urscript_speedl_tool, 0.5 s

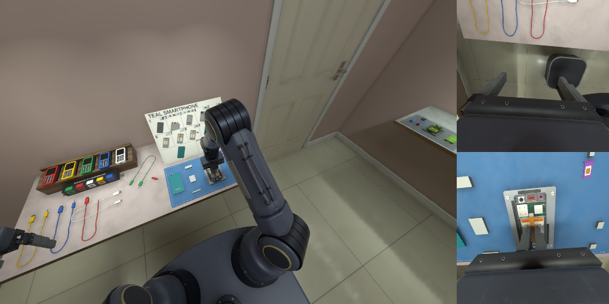R -79 708 460, 0 100 -1, 91 0 41, 8. L -571 511 56, 0 100 0, 92 0 40, 110. Base. Head -24 50. Camera 736, 0 76 64, 100 0 0

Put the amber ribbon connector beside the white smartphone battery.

speedl(in_tool([0.000, 0.000, 0.004, 0.00, 0.00, 0.00]), a=5) # right
rq_move(202) # right
speedl(in_tool([0.000, 0.000, 0.000, 0.00, 0.00, 0.00]), a=5) # left
rq_move(0) # left
set_base([0.000, 0.000, 0.000])
set_head([0.00, 0.00])
